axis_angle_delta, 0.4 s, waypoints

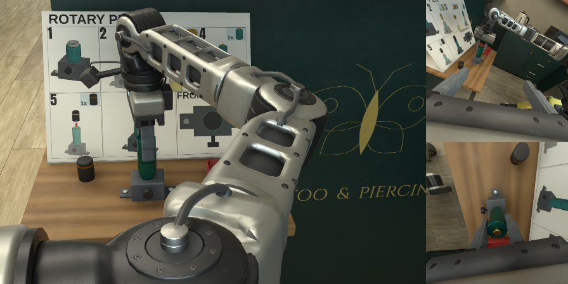R 551 -249 102, 0 0 -100, 100 5 0, 32. L 471 105 276, -4 -94 -34, -98 -3 19, 110. Camera -119 -195 533, 82 -21 -53, -22 -97 5

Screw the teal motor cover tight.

right position: -0.1 -0.1 0.0; rotation: 0.00 0.00 -1.00 48.8; gripper: 0.0
left position: 0.0 0.0 0.0
